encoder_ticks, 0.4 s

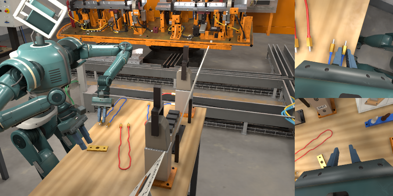R joints 32 74 -22 124 -113 86 -141, 439 -351 153, 45 0 -89, 0 -100 0, 32. L joints 88 37 -113 130 -115 47 -165, 307 24 27, 5 -45 -89, -100 -9 -1, 15. Torso joints 401. Base. Camera 922 -1084 739, -28 86 -43, 95 30 -2
2408,2891,1798,3465,766,3021,448,32,3049,2472,759,3529,739,2578,168,15,401,0,0,2048

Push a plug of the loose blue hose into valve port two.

2413,2890,1799,3464,769,3027,447,32,3116,2459,829,3500,768,2660,402,0,398,0,0,2048
